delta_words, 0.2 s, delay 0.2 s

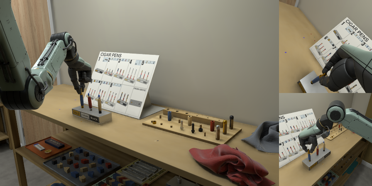R -282 287 1191, 3 100 4, 30 -4 95, 1, tips 19 42 148, 21 71 150, 8 54 76, -13 51 67. Camera 414, -1 26 97, 100 4 0

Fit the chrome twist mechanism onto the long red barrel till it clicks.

R right 44 up 27 near 12 cw 1 open 6t501496500i499504500m500499508r500498511
